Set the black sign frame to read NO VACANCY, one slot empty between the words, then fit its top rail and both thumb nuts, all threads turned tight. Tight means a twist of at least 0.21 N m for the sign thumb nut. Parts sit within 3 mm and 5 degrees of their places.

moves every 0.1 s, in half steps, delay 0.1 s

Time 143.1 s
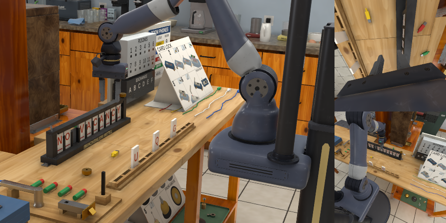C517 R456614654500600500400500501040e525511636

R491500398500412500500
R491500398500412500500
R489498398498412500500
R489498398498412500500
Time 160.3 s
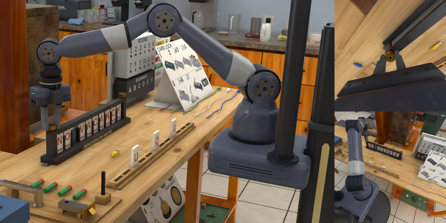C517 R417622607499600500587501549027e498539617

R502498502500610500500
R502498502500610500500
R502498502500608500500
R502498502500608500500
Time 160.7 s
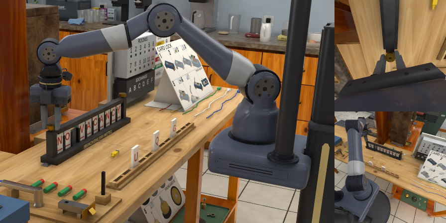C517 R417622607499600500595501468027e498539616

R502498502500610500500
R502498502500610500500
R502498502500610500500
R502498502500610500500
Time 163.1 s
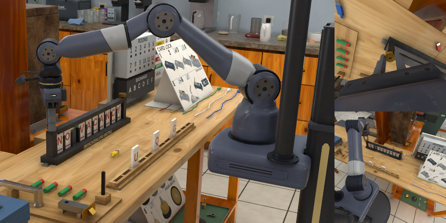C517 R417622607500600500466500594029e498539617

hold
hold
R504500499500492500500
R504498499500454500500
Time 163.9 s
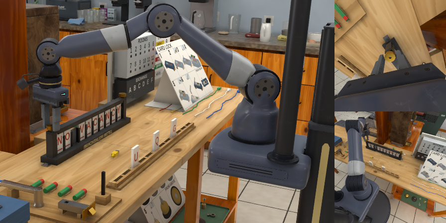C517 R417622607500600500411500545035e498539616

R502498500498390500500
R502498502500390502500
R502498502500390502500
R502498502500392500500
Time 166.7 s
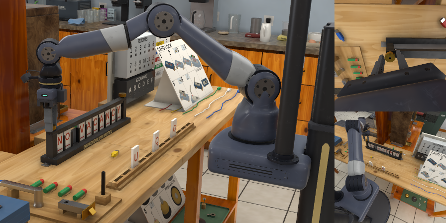C517 R417622607500600500509500600035e497539617

hold
hold
hold
hold
R504498501500546502500
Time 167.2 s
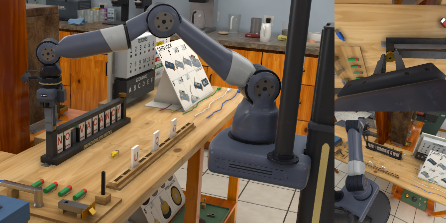C517 R417622607500600500509500600025e497539617

R504498501500594502500
R504498501500610500500
R504498501500610500500
R504498501500610500500
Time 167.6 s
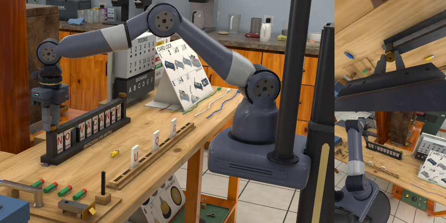C517 R417622607499600500568501573025e498539617

R502498502500608500500
R502498500500608500500
R502498500500610500500
R502498500500612500500
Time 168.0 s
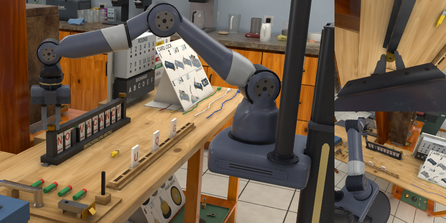C517 R417622607499600500600501499025e498539616

R502498500500610500500
R502496500500610500500
R502496500498610500500
R502496502498610500500
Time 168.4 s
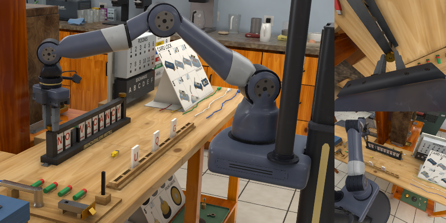C517 R417622607499600500566501425025e498539616

R502496502498610500500
R502496502498610500500
R502496502498610500500
R502496502498610500500
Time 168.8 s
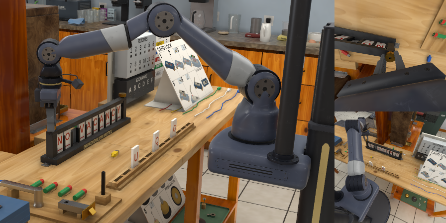C517 R417622607500600500488500401025e498539616

R502496502498608500500
R502496502500610500500
R502496502500610500500
R502496502500608500500
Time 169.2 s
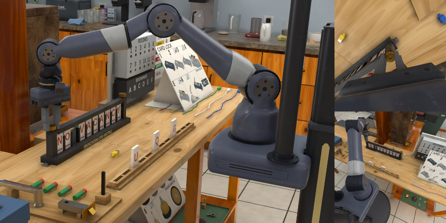C517 R417623607500600500418500442025e498539616

R502496502500608500500
R502496502500610500500
R502496502500612500500
R502496502500610500500
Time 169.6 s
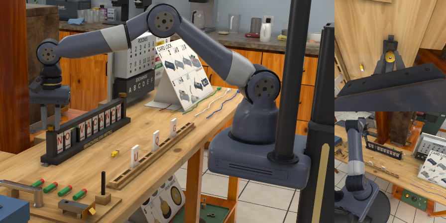C517 R417623607500600500402500521025e498539616

R502496502500610500500
R502496502500610500500
R502496502500602500500
R502496502500564500500
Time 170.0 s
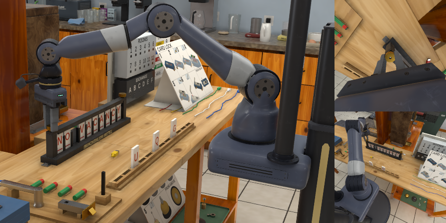C517 R417623607500600500449500586025e498539616

R502496502500522500500
hold
hold
R504496501500500500510
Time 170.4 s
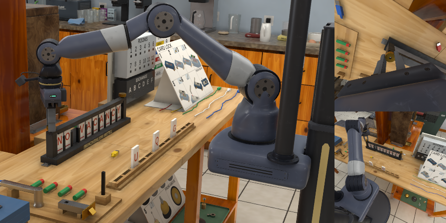C517 R417623607500600500466500594025e498539616

hold
hold
R502498502
R502498502500474500500
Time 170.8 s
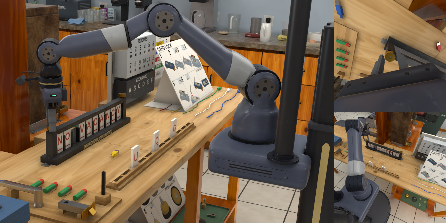C517 R417622607500600500467500594035e498539617

R502498502500430500500
R502498500500400500500
R502498500500392500500
R502498500500392500500
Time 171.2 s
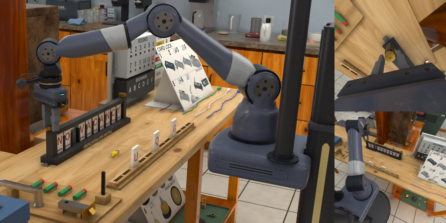C517 R417622607500600500416500554035e497539616

R502498502498390500500
R502500502498390500500
R502498502500390502500
R502498500500390502500
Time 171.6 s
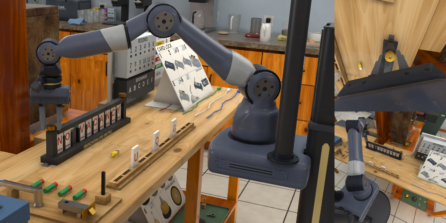C517 R417622607499600500403499474035e498539616

R502498502500390500500
R502498502500390500500
R504498501500392500500
R504498501500390500500
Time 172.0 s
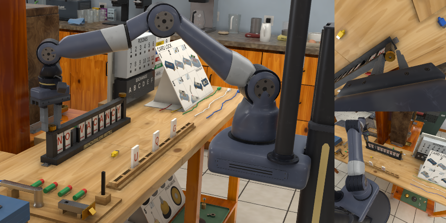C517 R417622607499600500455500411035e498539617

R502498502500390500500
R502498500500390500500
R502498500500390500500
R502498502500392500500
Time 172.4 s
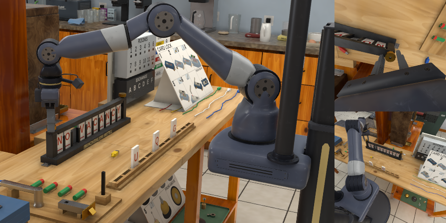C517 R417622607500600500536500407035e498539616

R502498502500392500500
R502498502500392500500
R502498500500390500500
R502498502500390502500
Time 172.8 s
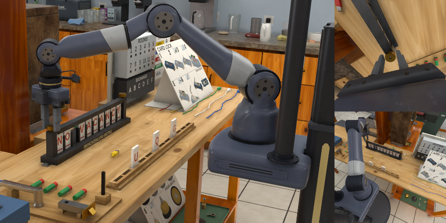C517 R417622607500600500593500464035e497539616

R502498502500390502500
R502496502500390500500
R502498500500390500500
R502498500500390500500
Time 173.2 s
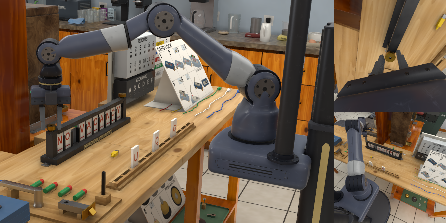C517 R417623607500600500589500545035e498539616

R502498502500390500500
R502498502500390500500
R502498502498392500500
R502498500498418500500
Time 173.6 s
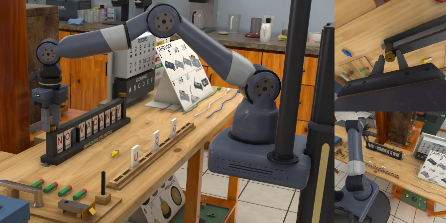C517 R417623607500600500527500596035e497539616

R502498502500460502500
R502498502500490502500
R504498501500498500500
R504498501500500500465
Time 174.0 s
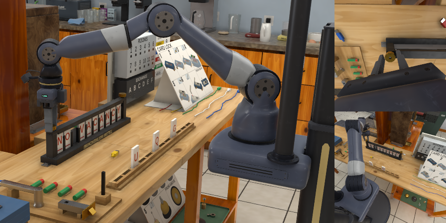C517 R417623607499600500509500600035e498539617

hold
hold
hold
hold
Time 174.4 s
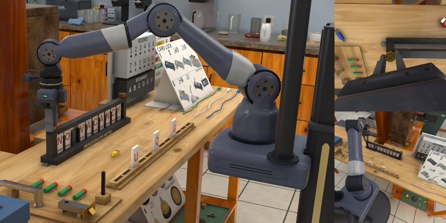C517 R417623607499600500509500600027e498539616

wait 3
R502498502500546500500
R502498502500594500500
R502498502500610500500
R502498502500608500500
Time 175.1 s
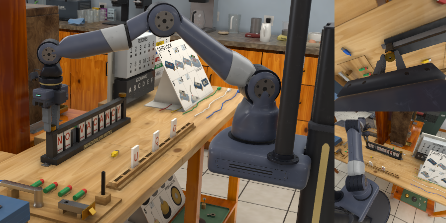C517 R417623607499600500560500580027e498539616

R502498502500608500500
R502498502500610500500
R502498502500610500500
R502498502500610500500
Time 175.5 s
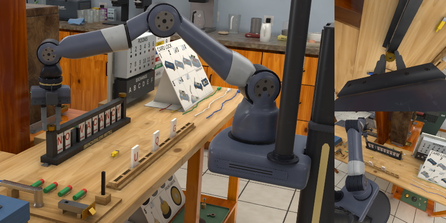C517 R417623607499600500600501509027e498539616

R502498502500610500500
R502498502498610500500
R502496502498608500500
R502496502500608500500
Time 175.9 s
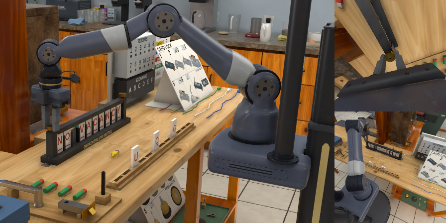C517 R417623607499600500574501433027e498539616

R502496502500610500500
R502496502500610500500
R502496502500610500500
R502496502500610500500
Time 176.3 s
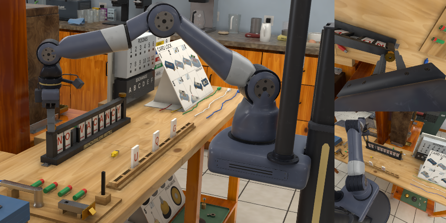C517 R417623607499600500499500400027e498539616

R502496502500610500500
R502496502500610500500
R502496502500610500500
R502496502500610500500
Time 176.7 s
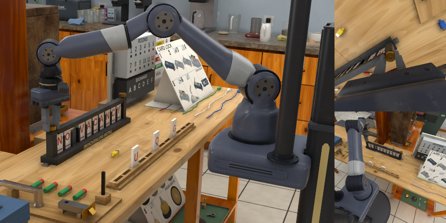C517 R417623607499600500425500434027e498539616

R502496502500608500500
R502496502500610500500
R502496502500610500500
R502496502500610500500
